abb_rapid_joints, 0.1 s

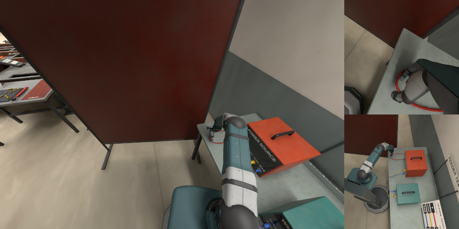R joints 6 78 64 35 -10, 629 -54 827, -54 -5 -84, 84 5 -54, 21, tips 16 22 124, 16 72 125, 6 44 74. Torso joints 797. Base. Camera 18 188 1749, 67 13 -73, 19 -98 0
MoveAbsJ [6.3,77.6,63.7,34.7,-10.2], vmax, fine, tool0;
g_MoveTo 21.2;
Set_thumb [15.6,21.6,123.9];
Set_index [15.6,72.0,125.2];
Set_middle [6.1,43.5,74.3];
Set_torso [797.1];
Set_base [0.0,0.0,0.0];

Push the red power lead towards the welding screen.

MoveAbsJ [3.5,76.7,65.7,33.5,-9.8], vmax, fine, tool0;
g_MoveTo 21.0;
Set_thumb [15.3,21.0,123.9];
Set_index [15.6,72.0,124.9];
Set_middle [6.0,43.6,74.5];
Set_base [0.2,0.0,0.0];
